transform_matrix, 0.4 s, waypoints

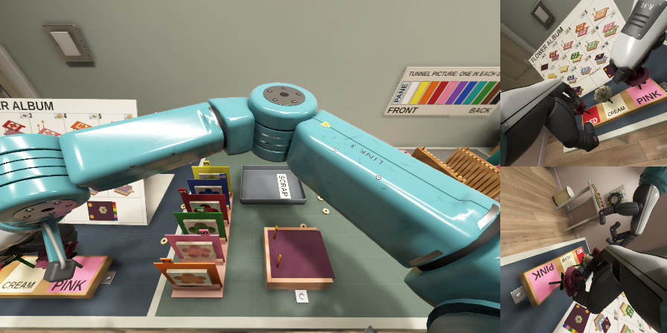R 514 189 102, 39 0 -92, 18 98 7, 1, tips 18 34 106, 19 56 108, 7 45 64. L 499 329 147, 1 0 -100, -98 22 0, 24, tips 16 -19 106, 17 -74 108, 6 -43 74. Base. Head -28 40. Camera 220 -40 404, 68 -36 -64, -47 -88 0
right matrix: -0.905 0.178 0.388 0.514 0.192 0.981 -0.003 0.189 -0.381 0.071 -0.922 0.102; gripper: 0.001; thumb: 0.018 0.034 0.106; index: 0.019 0.056 0.108; middle: 0.007 0.045 0.064
left matrix: -0.222 -0.975 0.005 0.499 -0.975 0.222 0.002 0.329 -0.003 -0.005 -1.000 0.147; gripper: 0.024; thumb: 0.016 -0.019 0.106; index: 0.017 -0.074 0.108; middle: 0.006 -0.043 0.074
base: 0.000 0.000 0.000
head: -0.489 0.698

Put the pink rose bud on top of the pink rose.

right matrix: -0.905 0.178 0.387 0.513 0.191 0.982 -0.004 0.188 -0.381 0.071 -0.922 0.099; gripper: 0.000; thumb: 0.018 0.037 0.105; index: 0.020 0.052 0.107; middle: 0.007 0.044 0.065
left matrix: -0.222 -0.975 0.005 0.499 -0.975 0.222 0.002 0.328 -0.003 -0.005 -1.000 0.147; thumb: 0.016 -0.019 0.107
